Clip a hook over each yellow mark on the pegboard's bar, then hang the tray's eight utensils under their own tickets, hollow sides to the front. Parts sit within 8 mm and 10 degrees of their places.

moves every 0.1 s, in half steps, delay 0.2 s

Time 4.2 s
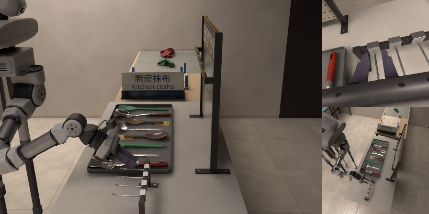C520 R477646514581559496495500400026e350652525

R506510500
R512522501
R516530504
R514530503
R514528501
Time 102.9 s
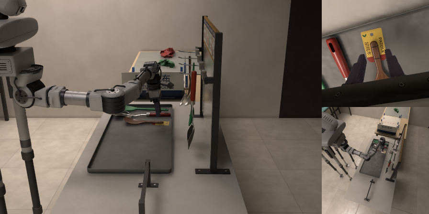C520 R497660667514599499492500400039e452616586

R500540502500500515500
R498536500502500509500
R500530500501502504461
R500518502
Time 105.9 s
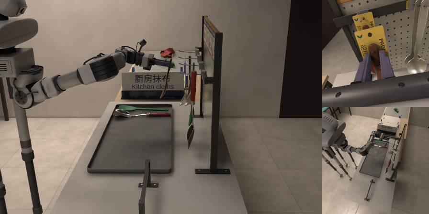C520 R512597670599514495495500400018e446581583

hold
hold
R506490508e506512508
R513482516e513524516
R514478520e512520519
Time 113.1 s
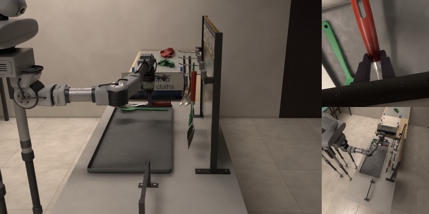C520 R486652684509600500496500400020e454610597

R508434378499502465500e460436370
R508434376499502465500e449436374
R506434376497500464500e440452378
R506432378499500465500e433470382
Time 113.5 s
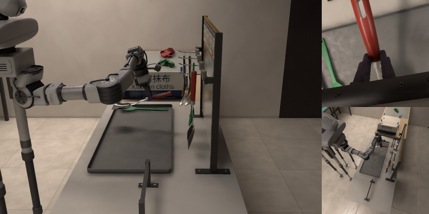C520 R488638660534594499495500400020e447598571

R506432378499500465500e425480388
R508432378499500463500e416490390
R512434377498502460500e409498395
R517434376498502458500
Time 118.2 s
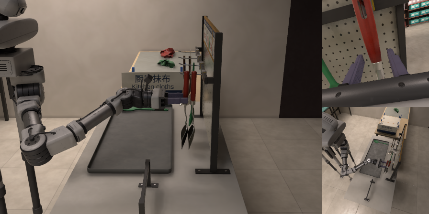C520 R524607568600499496496500400048e394636523

R475500502
R445502505500500502496
R421508517501500504500
R418514539500500510500
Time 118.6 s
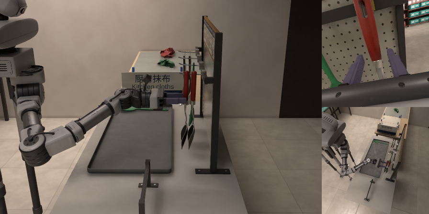C520 R519607569600499495495500400048e391637522

R440526576501500521500
R465534607501500529500
R485540624502500533500
R493542628501500535500
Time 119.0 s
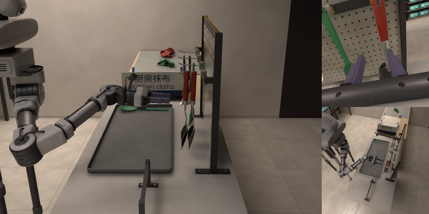C520 R507612582599512495495500400044e391633521

R495542629501500537500
R495542629501500537500
R493540626503500536500
R493540628503500536500
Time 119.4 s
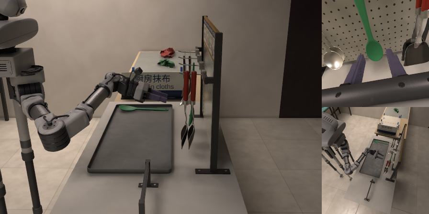C520 R505621608593536496495500400044e415623531

R493540628501500535500
R491542628501500535500
R491542626501500535500
R492544624501500535500
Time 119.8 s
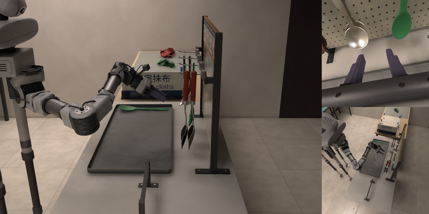C520 R504629634581558496495500400044e436619551

R491544626501498535500
R491546626501498535500
R490548623502500533500e540498621
R490550623502500533500e530480617
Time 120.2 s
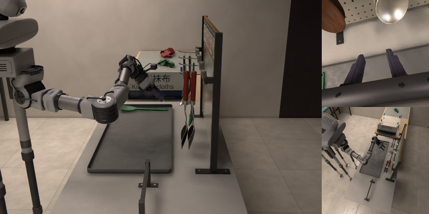C520 R502638659564577497496500400044e449618575

R490550621502500533500e521482613
R490548621502500533500
R490550621502498533500
R490548623502498533500
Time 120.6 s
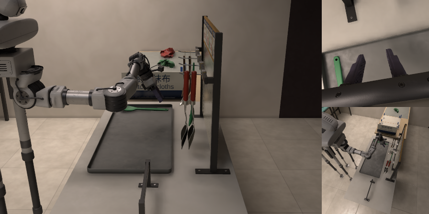C520 R500648684544590497495499400044e454616600

R491548619502500533500
R491544611502500532500
R494536589502500523500
R497524561502500515500
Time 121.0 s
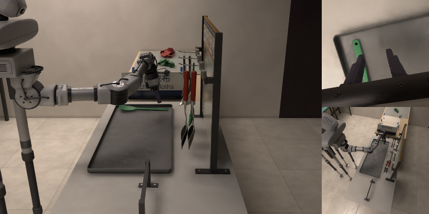C520 R498658708521598498496499400044e451618627

R500512531502500507500
hold
R502500500
hold
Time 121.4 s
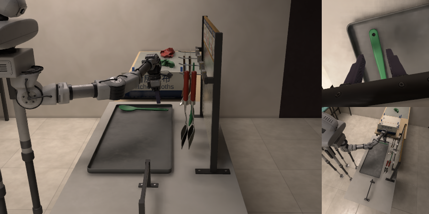C520 R497661716514599499496500400044e448618638

hold
R493516496501500511500
R487532495501502521500
R487542495500502523500
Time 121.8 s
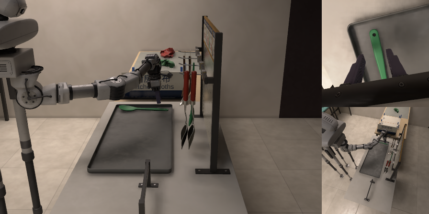C520 R497662716512599500496500400044e448618637

R490540498500502515500e496512507
R494536499500500508500
R498530500500500502460
R498520501500500500460
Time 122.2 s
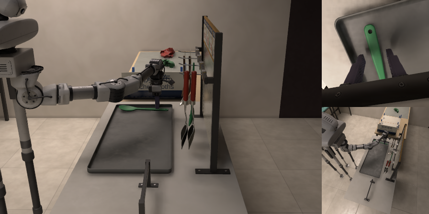C520 R495670715500600500495500400044e447621639

R498508500500500500460
hold
R500498500500500500469
hold
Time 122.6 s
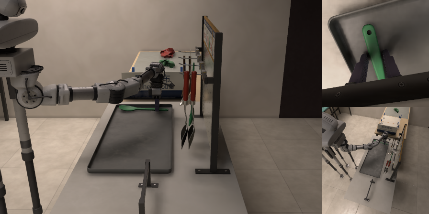C520 R494673715500600500495500400022e447623639

hold
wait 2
R500474500
R499448498
R498422491500500498500
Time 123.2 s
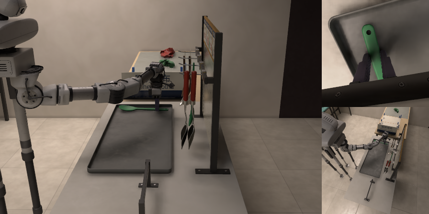C520 R495671716500600500495500400021e447622639

R500416477499500496500
R501412453499500487500e523466440
R501418428499500481500e529470408
R501422405500500475500
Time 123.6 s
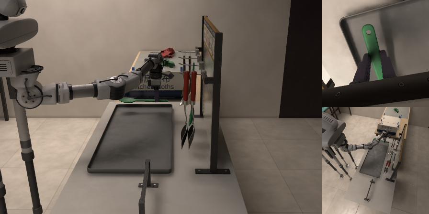C520 R494655711505600500495500400021e450616633

R502428393499500473500
R501432389499500473500
R502434387497500472500e497398363
R500432386497500470500e484382358
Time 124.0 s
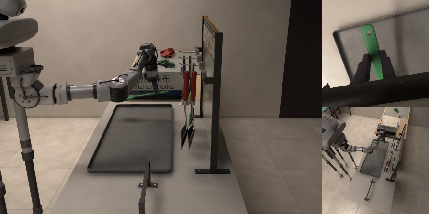C520 R495640691524597499495501400021e454612610

R499430382497502470500e473412368
R499432388501500473500e471460386
R503432387499500473500
R506430386498500468500
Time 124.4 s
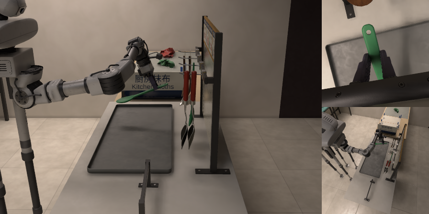C520 R494626668544590498495501400021e450595583

R508430386497500464500
R518434387498502460500
R527436385497500456500e434488395
R535438385498500450500e425498395
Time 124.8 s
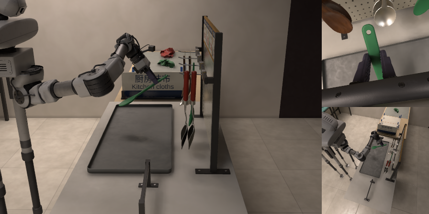C520 R496612645565576497495500400021e440590561

R541438385497500446500
R546442390498500444500
R547446396498500444500
R535458418497500454500
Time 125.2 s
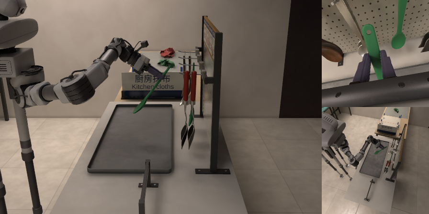C520 R504600622588548496495500400021e425592541

R525470442498500468500
R513484472498500483500
hold
hold
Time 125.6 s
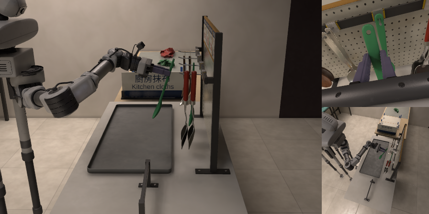C520 R510593609597525496496500400021e416598532

R500500500
hold
R504500491
R515502475
R522506468
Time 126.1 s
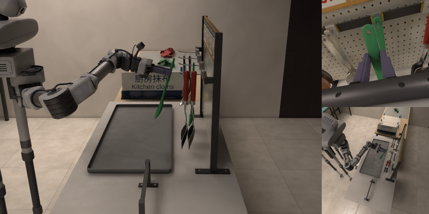C520 R510593609597524496495500400021e416599532

R526508480
R524508494500500498500
R525508500
R525508500500500492500
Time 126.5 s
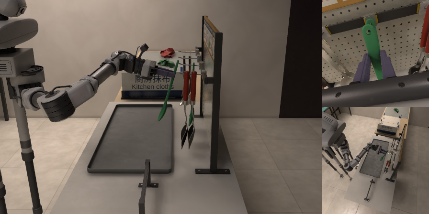C520 R515594604597524496495500400021e415601530

R527506499499500481500
R527506501499500473500
R527504501499500471500
R527502501499500473500
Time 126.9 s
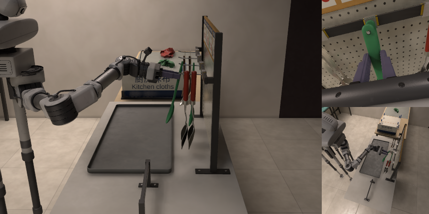C520 R520596604599513495495500400021e417606531

R529502499499500479500
R525504500499500487500
hold
hold
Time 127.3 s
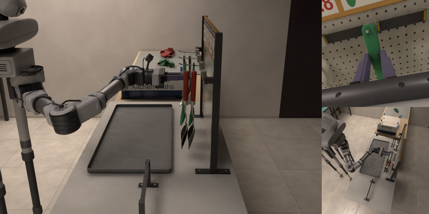C520 R526596604600498495495500400021e419614533

hold
R500502500500498500523
hold
hold
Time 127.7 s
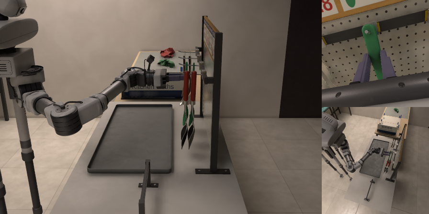C520 R526596604600497495495501400021e419614533

hold
R500500500
hold
hold
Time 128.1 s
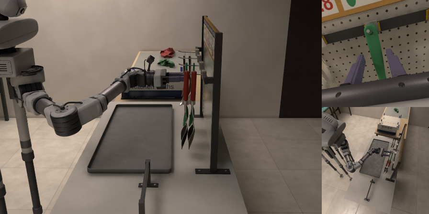C520 R526596604600497496496501400044e419615532

hold
hold
hold
R479502501
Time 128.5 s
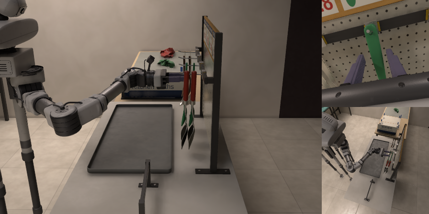C520 R526596604600497496496500400044e419615532

R456502503
R431502503499500504500
R417502504500502510540
R408506504500502523540
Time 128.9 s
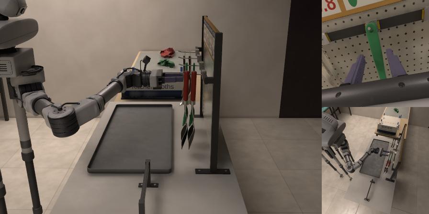C520 R519597605600498496496500400044e415615530

R410508504501500535540
R425508502503500538540
R446506503502500532540
R473504501501500519529
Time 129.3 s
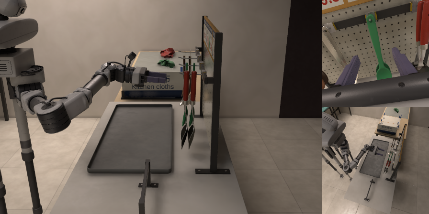C520 R501598605598517495495500400081e409607526

R491500502500500508500
hold
R500500500
hold
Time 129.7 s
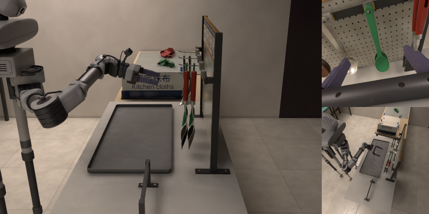C520 R497599605596526495495500400110e409604526

hold
hold
hold
hold
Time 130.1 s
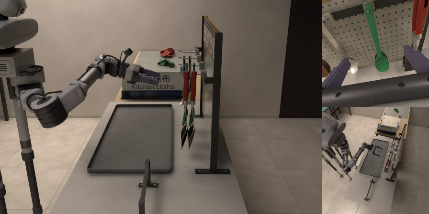C520 R497599605596526495495500400110e408604526

hold
hold
hold
hold
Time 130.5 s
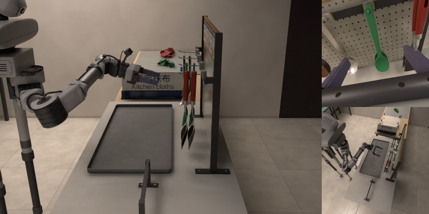C520 R497599605596526495495500400110e408604526

done
